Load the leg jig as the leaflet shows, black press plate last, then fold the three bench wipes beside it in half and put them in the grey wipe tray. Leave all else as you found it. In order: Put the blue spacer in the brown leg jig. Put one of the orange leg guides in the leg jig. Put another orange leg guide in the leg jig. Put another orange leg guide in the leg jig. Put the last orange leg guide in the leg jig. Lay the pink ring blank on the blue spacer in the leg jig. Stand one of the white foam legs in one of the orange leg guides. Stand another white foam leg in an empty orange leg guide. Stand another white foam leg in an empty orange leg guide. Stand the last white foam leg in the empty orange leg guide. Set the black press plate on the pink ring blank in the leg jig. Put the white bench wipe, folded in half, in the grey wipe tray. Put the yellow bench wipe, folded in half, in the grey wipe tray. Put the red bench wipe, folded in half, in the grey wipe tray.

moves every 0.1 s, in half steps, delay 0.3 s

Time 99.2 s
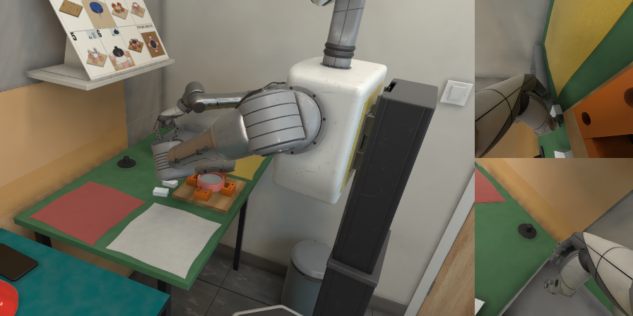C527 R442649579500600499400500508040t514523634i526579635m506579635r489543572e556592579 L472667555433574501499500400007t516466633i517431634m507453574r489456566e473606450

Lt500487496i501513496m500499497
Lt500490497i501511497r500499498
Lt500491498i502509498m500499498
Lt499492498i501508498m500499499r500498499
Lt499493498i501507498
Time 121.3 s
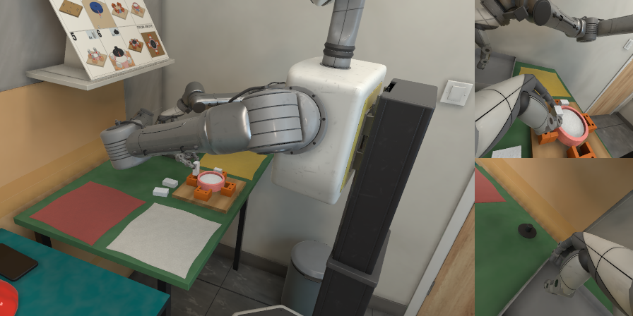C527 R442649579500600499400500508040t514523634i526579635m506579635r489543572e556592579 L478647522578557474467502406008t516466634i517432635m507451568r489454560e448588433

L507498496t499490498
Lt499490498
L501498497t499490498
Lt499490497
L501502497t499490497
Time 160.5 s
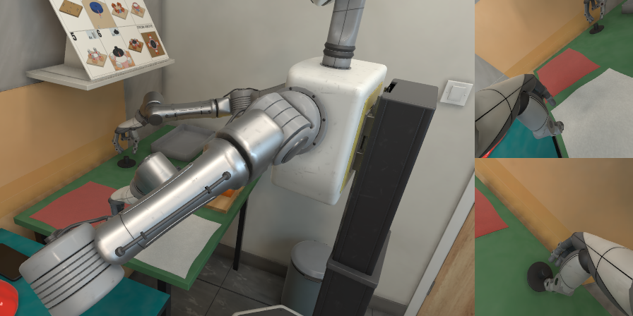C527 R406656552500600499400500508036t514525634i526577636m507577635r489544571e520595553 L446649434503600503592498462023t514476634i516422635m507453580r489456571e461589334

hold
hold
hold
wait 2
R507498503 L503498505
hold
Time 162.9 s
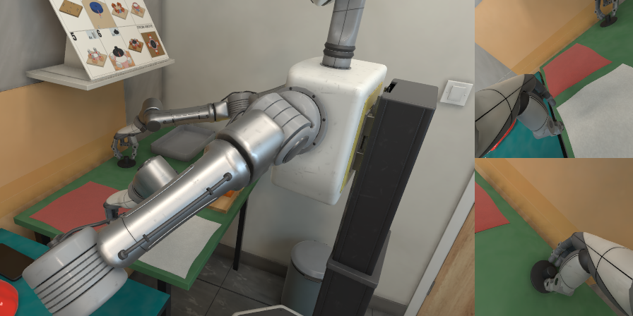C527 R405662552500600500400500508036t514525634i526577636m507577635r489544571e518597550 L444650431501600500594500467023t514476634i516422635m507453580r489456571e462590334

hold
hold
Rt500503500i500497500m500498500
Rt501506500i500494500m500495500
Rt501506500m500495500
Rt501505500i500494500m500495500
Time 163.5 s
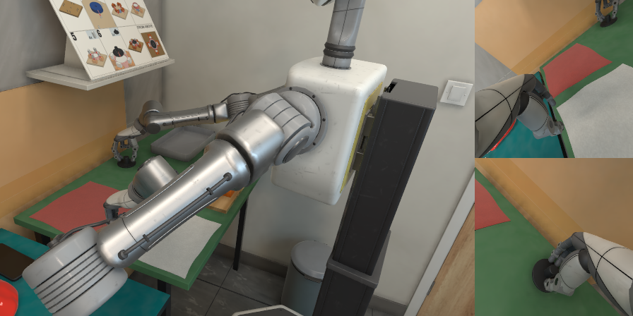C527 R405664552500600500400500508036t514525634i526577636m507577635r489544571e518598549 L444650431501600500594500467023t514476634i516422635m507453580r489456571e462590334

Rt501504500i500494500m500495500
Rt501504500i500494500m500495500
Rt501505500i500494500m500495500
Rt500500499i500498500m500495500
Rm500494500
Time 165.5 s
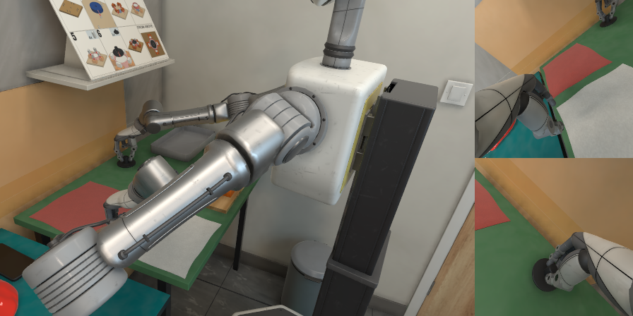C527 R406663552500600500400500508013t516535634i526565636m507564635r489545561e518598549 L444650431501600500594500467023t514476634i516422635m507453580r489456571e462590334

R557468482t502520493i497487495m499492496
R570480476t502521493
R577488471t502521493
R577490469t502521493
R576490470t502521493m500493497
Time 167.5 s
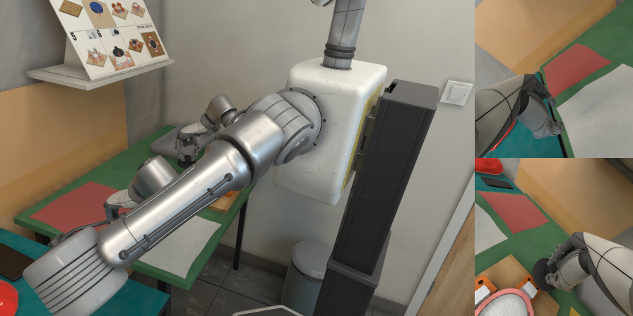C527 R474643525499600500400499508013t516535634i526565636m506563635r489546560e569607574 L444650431501600500594500467023t514476634i516422635m507453580r489456571e462590334

R566506473t501521493
R553510479t501521493
R533518488t501521493
R513522494t501521493
R503516498t501521493
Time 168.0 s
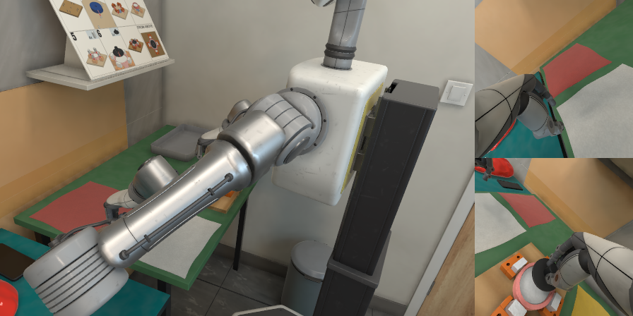C527 R492643517499600500400499508013t516535634i526565636m506563635r489546560e583612573 L444650431501600500594500467023t514476634i516422635m507453580r489456571e462590334

Rt501521493
Rt501521493
Rt500521493
Rt500521493
Rt500521493
Rt500521493
Rt500521493
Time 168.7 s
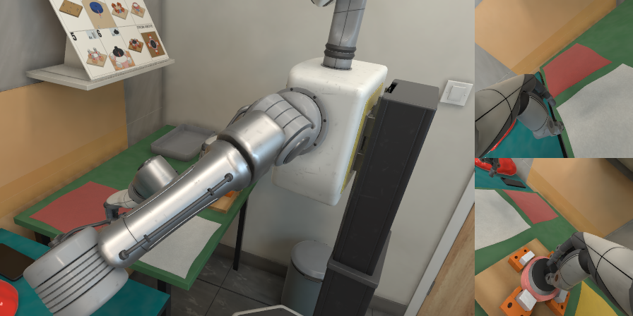C527 R495647516500600500400500508013t516535634i526565636m506563635r489546560e587614571 L444650431501600500594500467023t514476634i516422635m507453580r489456571e462590334

Rt500521493
Rt500521493
Rt500521493
Rt500521493
R500500500t500521493
Rt500521493
R502498499t500521493
Rt500521493i497485495
Rt500521493
R502502499t499521493
R503504501t499521493
R503504501t499521493m500494497e499496503
R503506501t499521493e499496503
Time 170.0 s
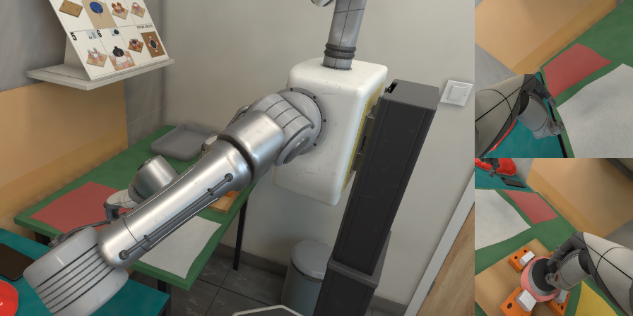C527 R495647516500600500400500508013t516535634i526565636m506563635r489546560e586614571 L444650431501600500594500467023t514476634i516422635m507453580r489456571e462590334

R502506499t499521493
R503506498t499521493
R503504498t499521493
R503504501t499521493
R503506501t499521493
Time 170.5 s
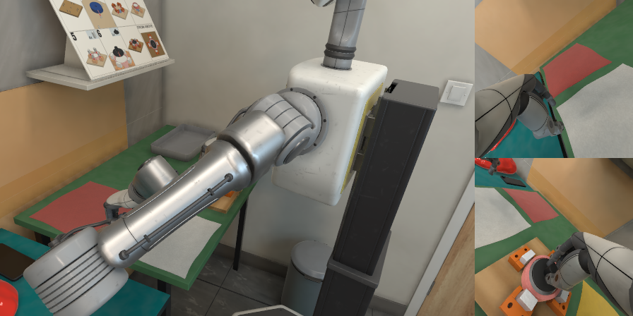C527 R495649516500600500400500508013t516535634i526565636m506563635r489546560e587614571 L444650431501600500594500467023t514476634i516422635m507453580r489456571e462590334

R503506501t499521493
R502506499t499521493
R500504500t499521493
R500504500t499521493
R502502499t499521493
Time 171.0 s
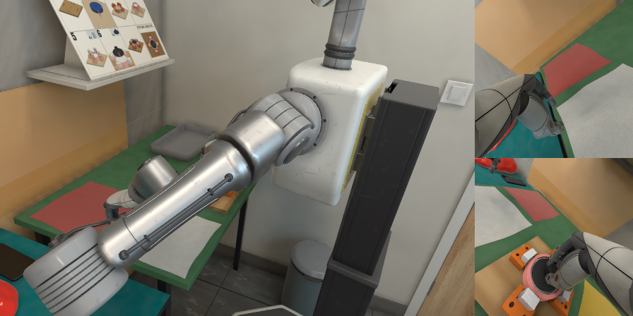C527 R495651516500600500400500508013t516535634i526565636m506563635r489546560e588614571 L444650431501600500594500467023t514476634i516422635m507453580r489456571e462590334

R503502501t498521493
R503504501t498521493
Rt498521493
R502504499t498521493
R502498499t498521493
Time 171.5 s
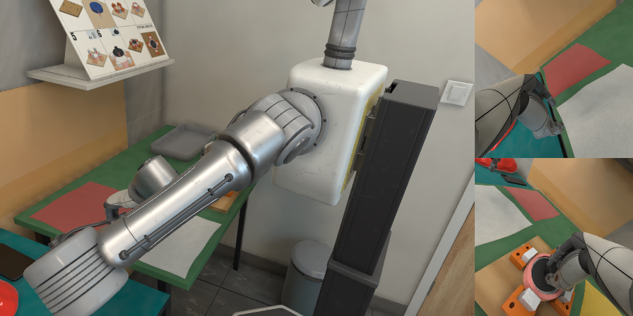C527 R495652516499600500400500508013t516535634i526564636m506563635r489546560e588615571 L444650431501600500594500467023t514476634i516422635m507453580r489456571e462590334

Rt498521493
Rt498521493
Rt498521493m500495498
Rt498521493
Rt498521493
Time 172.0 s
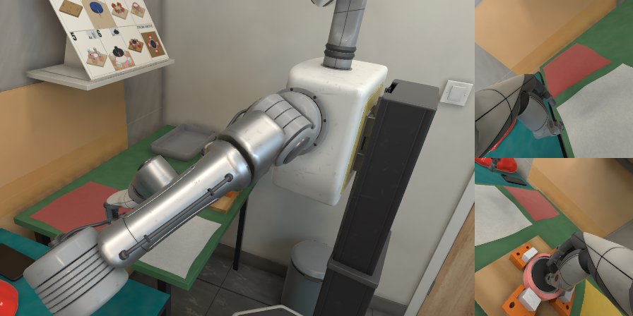C527 R495652516500600500400500508013t516535634i526564636m506563635r489546560e588615570 L444650431501600500594500467023t514476634i516422635m507453580r489456571e462590334

Rt499511497i499492497m500497499
Rt500499500i500499500m500499500
Ri500501500m500501500
hold
Rt500500499i499501500m500502500
Rt500499500i499501500
Rt499496500i499505500m500506500r500500501
Rt499492500i500511499m500509500r500498505
Rt499492500m500510500r500497507
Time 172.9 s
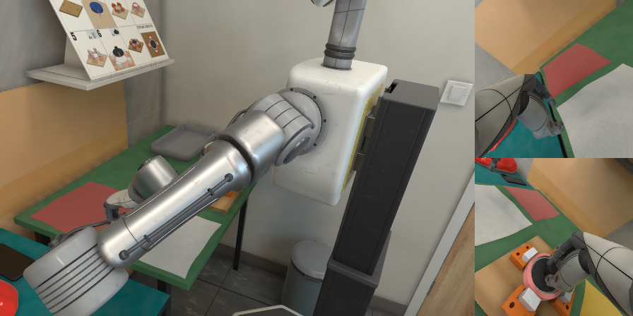C527 R495652516500600500400500508017t516532634i526566636m506565635r489546560e588615570 L444650431501600500594500467023t514476634i516422635m507453580r489456571e462590334

Rt499496500i500506499r500497507
Ri500501500r500499506
hold
Rm501500500
Rr500500501
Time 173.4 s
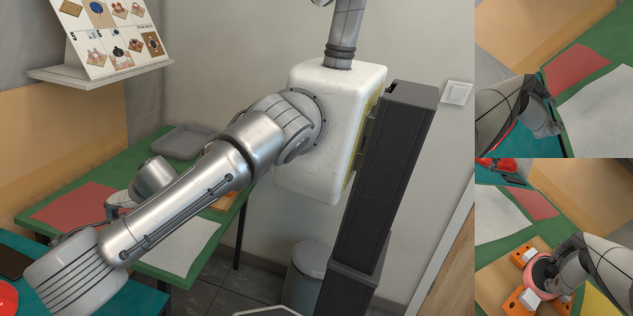C527 R495652516500600500400500508036t514524634i525577635m506576635r489543568e588615570 L444650431501600500594500467023t514476634i516422635m507453580r489456571e462590334

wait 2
Lt500501500i500499500m500500501
Lt499508502i501491502m499499510
Lt497520502i502479502m498485537
Lt496525500i505475500m499462550
Lt496525497i504478498m499440541
Li507486498m502455517
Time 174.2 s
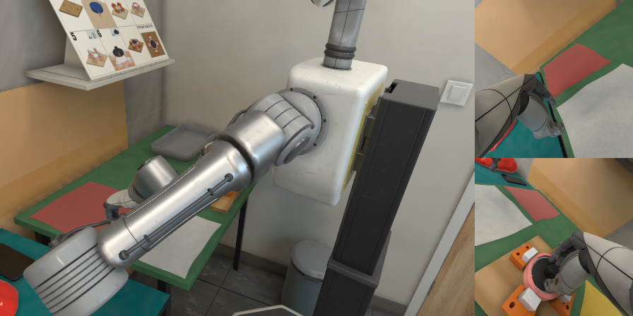C527 R495652516500600500400500508036t514524634i525577636m507576635r489543571e588615570 L444650431501600500594500467031t513481635i517416637m506453587r489456571e462590334

Lm502472502
Lm501488499
hold
R503490501t500498500i500503500m500503500 L504500499t501495501i500501500m500508501
R503476501t499494500i500506500m500507500 L506504498t501491501i500505500m500513501
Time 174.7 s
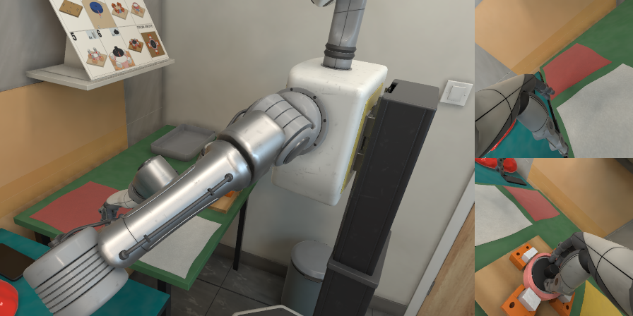C527 R495652516500600500400500508036t514524634i525577636m507576635r489543571e588615570 L444650431501600500594500467103t509510633i525389635m507392635r489456571e462590334

R498462494t499494500i500506500 L511508498t502489500i500507499m500512500
R495456484500504500500 L512510497501500502500t502490500i500505499m500509500
R488464467500506500500 L514514496t502490500i500503498m500509500
R479482447500510500500 L516516495501500502500t502490500i500504499m500510500
R473496434501512502500 L518516495t502490500i500507500m500511500
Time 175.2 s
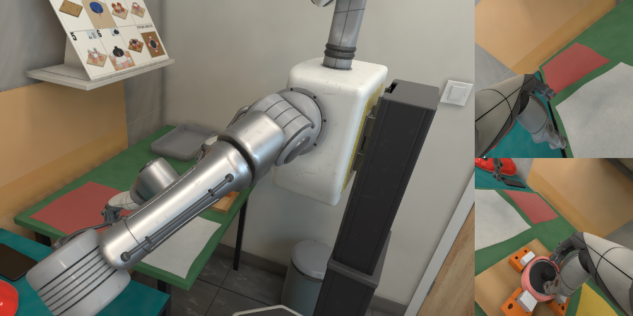C527 R495646515499600499400499508047t513519634i525583636m507583635r489543571e586614571 L446652431500600500594500467084t510500634i525398637m507401635r489456571e463591334

R472504432501514502500e425544439 L518516495501500502500t502490500i500510500m500505500
R472506432503514501500e426538438 L517516494t501496500i500511500m500505500
R473506434500514500500e431534435 L518514495t500497500i500510500
R473506434500512500500 L520512494t500498500i500504500
R473506434501512502500 L520512494t499500500
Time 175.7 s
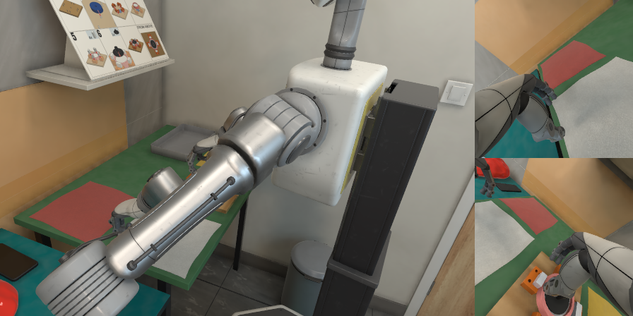C527 R488644500499600500402499519049t513518634i525583636m507583635r489543571e569623561 L450656430499600501594501467057t513484634i525409636m506414636r489456571e466595333

R475510435501512502500 L519512497t500495499i500502499m500503499r500500499
R477522439501510502500 L521514496t500499500i500502500m501500500r500501500
R482538450501508502500e480514455 L520512494m500499500
R489554464e497512473 L520512494r500500501
R495560477e510512486 L518512495
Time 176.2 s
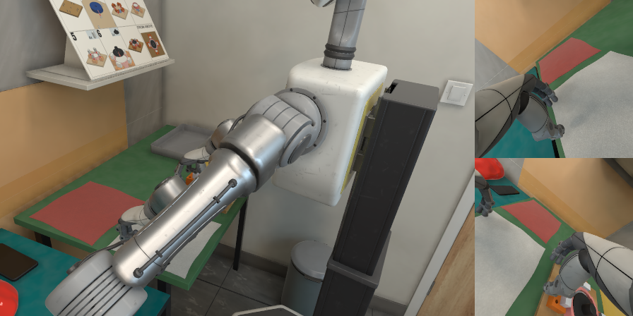C527 R480646482498600501405498531049t513518634i525583636m507583635r489543571e553632542 L454660428499600502594501467048t513481634i525416635m506418635r489456571e469598332

R498554489e517510494 L517510496
R499544496e517506501 L513506498
R502534499e514504503 L511506498
R503522501 L508504497
L504500499
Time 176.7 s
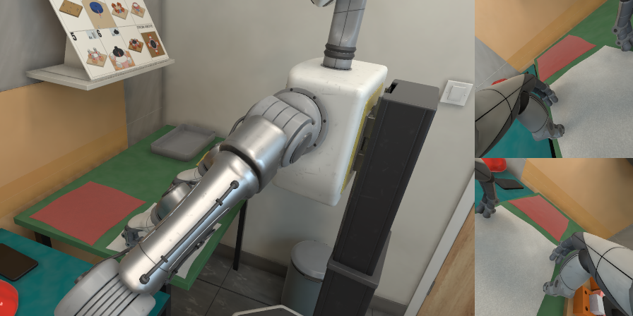C527 R477660475498600502406498533049t513518634i525583636m507583635r489543571e552635534 L459664427499600501594501467049t513482634i525417636m506416635r489457572e472601330

hold
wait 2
R503500501
R503506501 L503504501
R503512501 L503508501
R503512501 L503508501
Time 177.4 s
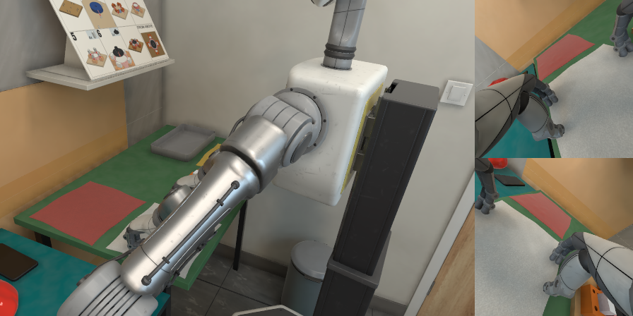C527 R477665475498600501406498533049t513518634i525583636m507583635r489543571e554636534 L459665426499600501594501467049t513482634i525417636m506416635r489457572e473601330

R503510501
R503510501 L503500501
R503508501 L503502501
R503504501 L500504500
Rt500499500 L500504500
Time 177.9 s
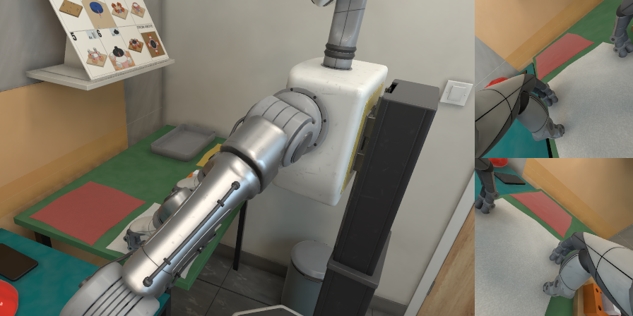C527 R477667475498600501406498533049t513518634i525583636m507583635r489543571e555636534 L460666426499600501594501467049t513482634i525417636m506416635r489457572e474602330

R503502501
L502504499499500503500
hold
R503504501 Lm501499500
L500502500
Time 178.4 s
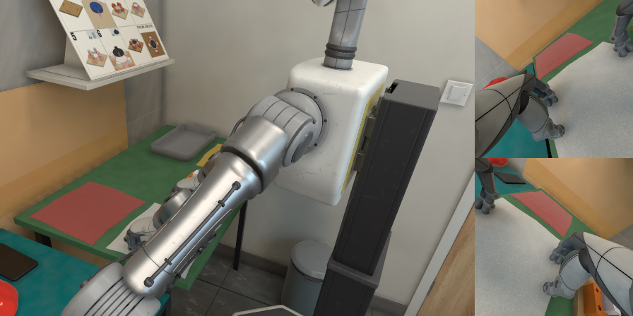C527 R477667475498600501406498533049t513518634i525583636m507583635r489543571e555636534 L460667426499600501594501467050t513483634i525417636m506417635r489457572e474602330

Rt500499500
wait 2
Rt500501500i500499500m500499500
Rt500508499i500495499m499496499r500501499 Lt501490499i500505499m499504499r500500498
Rt501515498i499492499m499493498r500500497 Lt501480497i500510498m499509498r500500497
Rt501520497i499490499m500491498r500500497 Lt502473494i499513497m499512497r500500497
Rt502527494i499489498m500489497r500500497 Lt502471492i499513498m500513497r500500497
Rt501519496m500492499r500500497 L501502502500500500500t498512503i501494502m500496503r500500502
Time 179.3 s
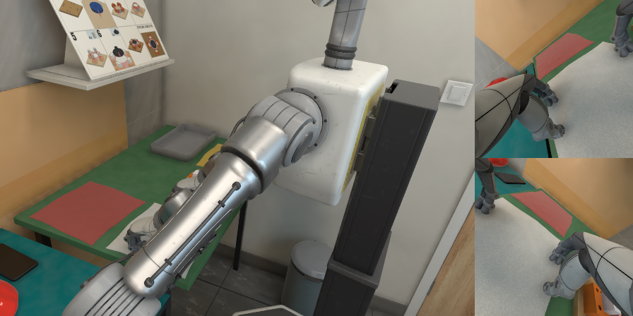C527 R477667475498600501406498533045t513519634i525580635m507581635r489544570e555636534 L460667426499600501594502467047t513482634i525420635m507418635r489456571e474603331

Rt499507499i500495499r500500497 Lt497518505i501492502m500494503r500500503
R503500501t498496502m500499501r500501497 Li501490503m500493503
R503502501t498493503i501500501m500500502r500501497 L503504501t498512502i501493501m501495501
R503504501t498493502r500501497 Lt498510502i501495501m501496501
Rt498494502r500501498 Lt498510502
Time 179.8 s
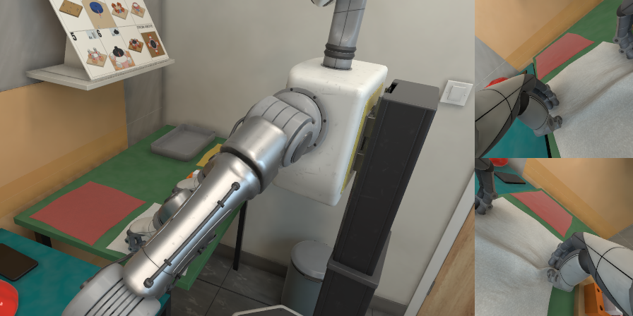C527 R477667475498600501406498533009t518543630i524568633m506569633r489543565e555636534 L459667426498600501594502467027t516468633i525425635m506425634r489457571e474603330

Ri500501501r500501500 Lt498511502
R503506501t498493502m500502501r500500502 Lt499504501i499500500m500499501
Rt498491502i501504501m500504501r500499505 Lt500497500i499504500m500502500
R504504499499500498500t498488502i501507501m500507501r500499506 Lt500491498i499507499m499505499r500500497
Rt498487502i501508501r500499506 L503504498t501488497i500508498m499507498
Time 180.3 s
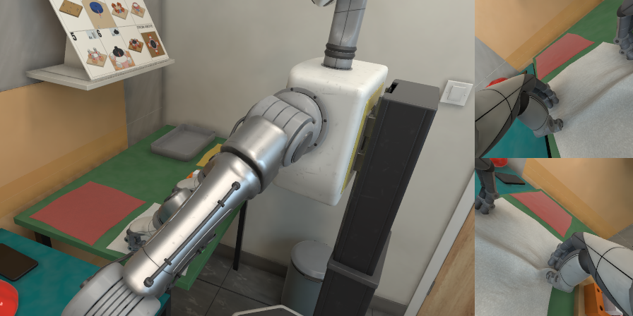C527 R477667475497600501406497533012t517539632i525567634m506568634r489545562e555636534 L459667427498600501594502467034t515472634i526420636m507422635r489456571e474603331

Rt498486502i501508501m500506501r500499505 L503504498t501490498r500500497
Rt497486503i501507502m501505502 Lt500496500i500502500m500502500r500500497
Rt498488503i500504502m501502502 L503502501t500495499i499503500m500502500r500500497
Rt499497502i500501501m500500501 Lt500495499r500500497
Rt500505499i500496499m500496499r500501497 Lt500497500i500503500r500499497
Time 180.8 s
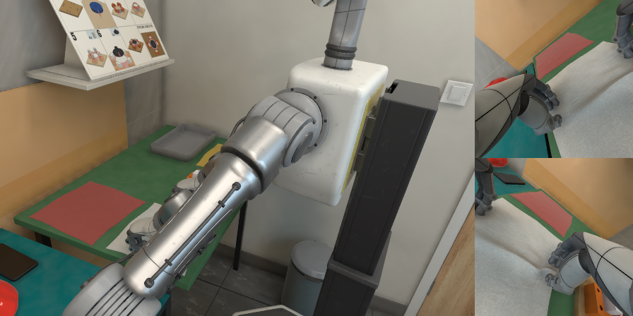C527 R477667475498600501406498533023t516533632i525573635m506573634r489543571e555636534 L459667426499600501594502467019t516463632i525428634m506429634r489456568e474603330

R504506502t500508499i500495499m500495499r500500497 L503504501t499502501i500502500r500499497
Rt500505499i500497499m500496499r500500497 Lt498512503i501498501m501497502r500501506
R501498502t500502500m500499500r500500497 L501498502500500500500t498512502i501497501r500501506
Rt500502500r500500497 Lt498513502r500501506
R500500500r500500497 Lt498512501m500498500r500500503
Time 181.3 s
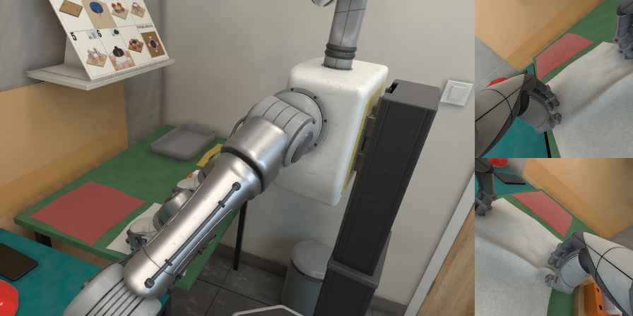C527 R477667474498600501406498533020t516534633i526570635m507570634r489544569e555636534 L459667426498600502594502467015t517461632i525429635m506430634r489456563e474603330

Ri500499500r500501498 Lt498510501m500498500
Rt500502500m500499500r500501498 Lt498510501i500501500m500497500
Rt499495501i500501501m500501501r500500502 Lm500499500
Rt498491501i500504501m500503501r500499506
Rt498490501 Lm500501500
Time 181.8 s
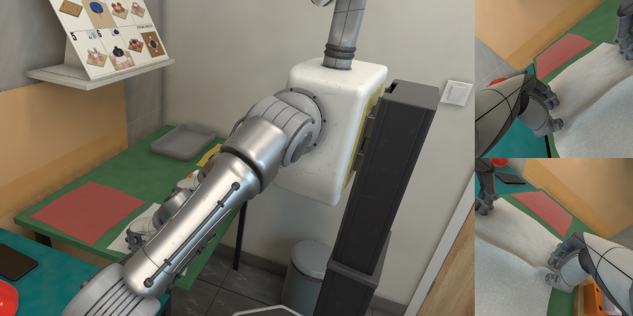C527 R477667475498600501406498533018t516535633i526569635m507570635r489544565e555636534 L459667427498600502594502467029t515471634i526426636m507427635r490457571e474603331

Rt498490501m500503500r500500504 Lt499506501
Rt498491501r500500502
Rt499497501i500498500m500499500 Lt499505501
R503500501499500498500t500504499i500497499m500497499 L506498498499500498500
R503500501497500495500t501513497i499493498m500494498r500500497 L509494496495500496500t499507501i500497500m500498500
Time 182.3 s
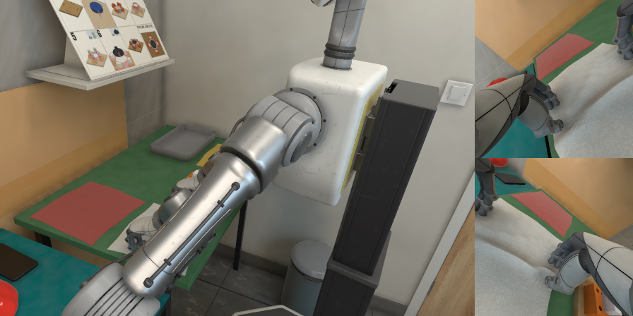C527 R477667475498600501406498533027t515530634i526573636m507573635r489543571e555636534 L459667427498600502594502467030t515473634i526427636m507427635r490457571e474603331

R503500501497500495500t502520495i499491498m499491497 L511494498496500493500t499508501i500496500m500496500
R503500501498500494500t501515496r500500497 L512496500497500495500t500502500
R501498502498500494500t500506498m500497499r500500497 L509500499497500495500t501497499
R501498502497500495500t497484504i501507502m501507503r500500503 L504502499
Rt496481505i501508502
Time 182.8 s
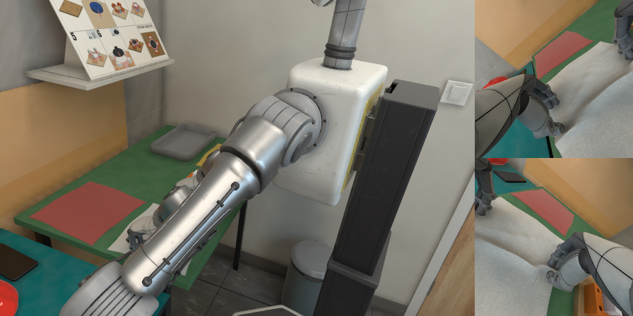C527 R477667474502600499406502533005t518544631i525565634m506565633r489543569e555636534 L461666426502600499594498467040t513480635i526424636m507424635r490457571e473602331

Rt497486503 Lt500499500
Rt499496501i501505501 Li500499500
R503498501i501505501m500503501
R501500502
R501504502i500504501m500503501 L503502501
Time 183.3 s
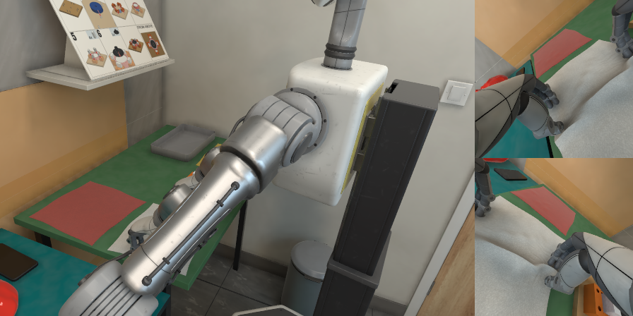C527 R477667474505600497406505533023t515529634i525568635m507569635r489543571e554636533 L461666426504600498594496467037t514476634i526423636m507423635r490457571e473602331

hold
R503506501 L503504501
hold
Rm500503501
hold
